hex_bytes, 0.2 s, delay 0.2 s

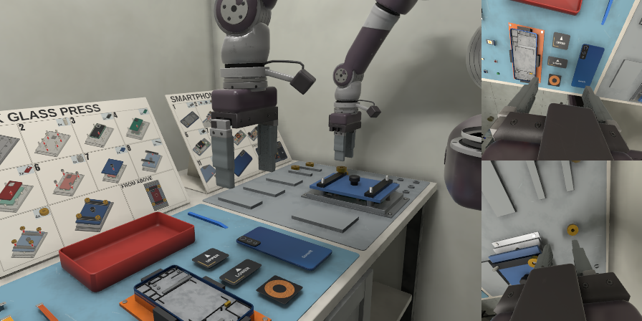R 289 246 967, -1 100 0, 70 0 72, 40. L 5 147 503, -1 100 1, 65 0 76, 88. Base. Camera 322, -1 25 97, 100 4 0

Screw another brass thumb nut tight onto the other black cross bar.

80687B87581181351D9288008008008008008000F8800800800
